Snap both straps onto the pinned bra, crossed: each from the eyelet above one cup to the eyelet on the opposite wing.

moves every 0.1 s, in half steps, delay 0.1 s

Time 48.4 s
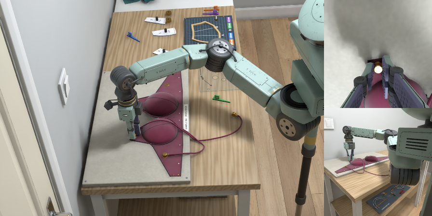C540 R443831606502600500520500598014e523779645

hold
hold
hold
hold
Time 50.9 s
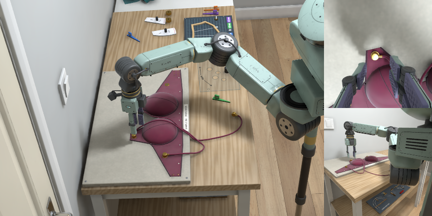C540 R450818608498600501533500594040e533770649

R612472529503560505500e594488556
R622492531503568505500e600500557
R625498530505574503500e593516553
R625502530505578503500e589518544
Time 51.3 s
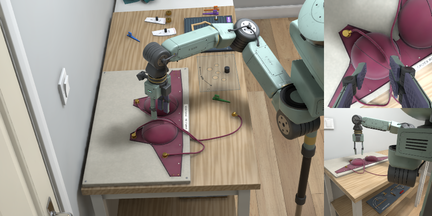C540 R471812613494600504567501574040e549769658

R625502530508580502500e593506533
R623502529508576500500e591502522
R623502529506576499500e595504517
R623504529507574497500e597504513
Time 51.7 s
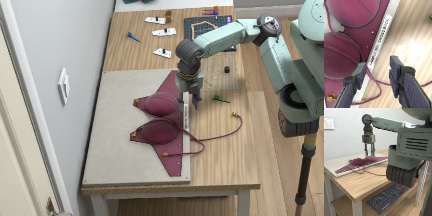C540 R501812620496599514598501519040e575771667

R621508529507570497500e604496503
R619526528507564497500e606510501
R605544525505554495500e598520499
R578554519503540495500e580508491
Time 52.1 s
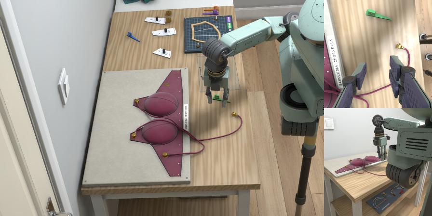C540 R526816626504598518595501470040e598773667

R544550512503524497500
R521532505500512498500
hold
hold
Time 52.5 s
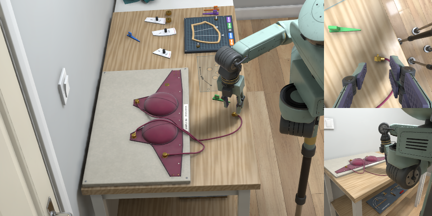C540 R535824628509598519590500455040e605774666

hold
R500512502505500497481
R499524504507502495500
R501534506511504494500e475506509
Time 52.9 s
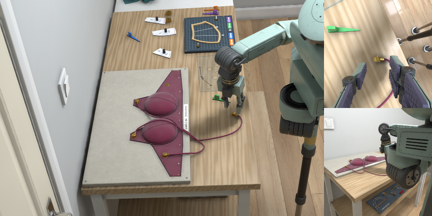C540 R535825629510598519589500455039e604774666

R501538506511502494500e471510510
R501534504507500497500e484510507
R503524505e500504500
R503514507e509496496
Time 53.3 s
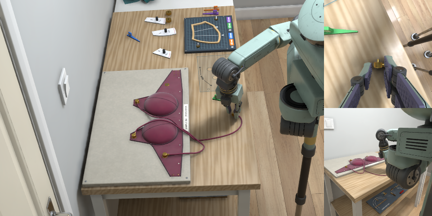C540 R535833630514596526589500454021e600775668

R503508507500500500500e510488492
hold
hold
hold
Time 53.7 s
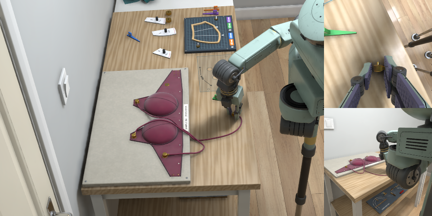C540 R536835631514596526589500454021e601773667

R500500500500500500492
hold
hold
hold
hold
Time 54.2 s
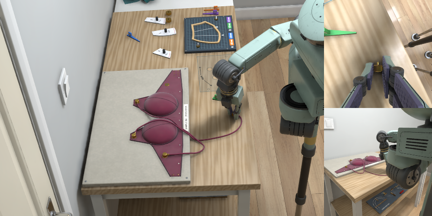C540 R536835631514596526589500454015e601773667

hold
R500498500
R500494500e497512505
R500486500e495512505
R500480500e498504502
R500482500
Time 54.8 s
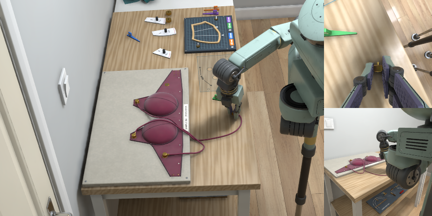C540 R536833631514596526589500454015e601775668

hold
R500498500
hold
hold
R483478502
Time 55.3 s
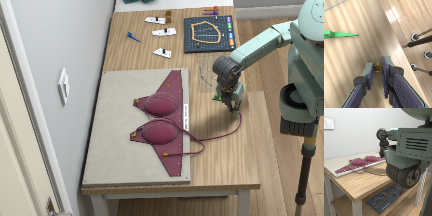C540 R536831631514596526589500454015e601774667

R464460506498498502500
R437458515491490504500
R414466526484484509500e466502505
R404480534477480509500e470506506
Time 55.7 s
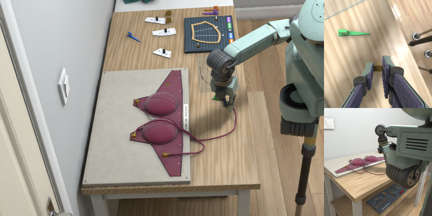C540 R528824632512596524590500457015e596773667

R405490542475476511500e469524511
R411498560473474510500
R422502575471474510500
R435506588470474508500e485536513
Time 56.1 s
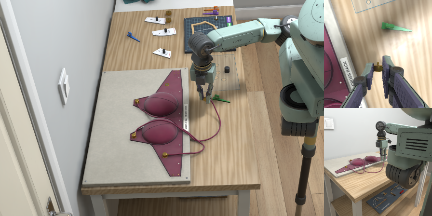C540 R506821644502600504597499474015e587781671

R449510599472474508500e486528509
R461518602474476507500e482520506
R468526599479480503500e475512503
R477526583487488503500
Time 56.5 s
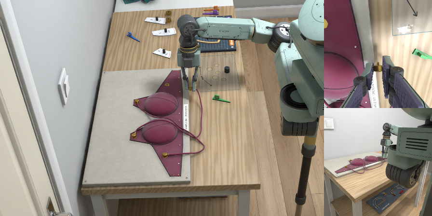C540 R496823662499599484600499491015e584785672

R487524557493494503500
R495524530
R497522512
R499518504
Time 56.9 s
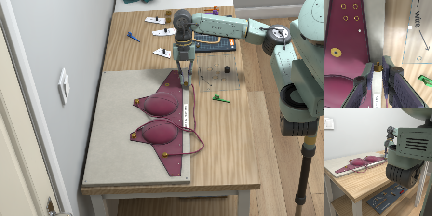C540 R493829675499597476600500497015e580788673

R501512506504500501500
R503506507510500500500
R500506508516500500497
R501506506525500499500
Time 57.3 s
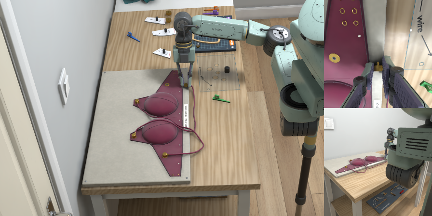C540 R493831676499598480600500497015e581788673

R500506508531500499500
R501506506531500499500
R501506506529502498500
R501506506527502498500
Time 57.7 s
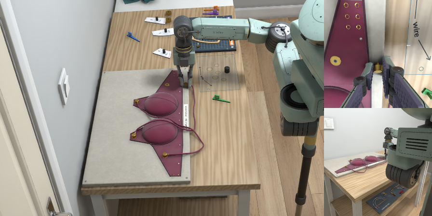C540 R493831677500600502600500498015e582782671

R500506508525500499500
R501506506523500499500e500494498
R501506506520500500500
hold
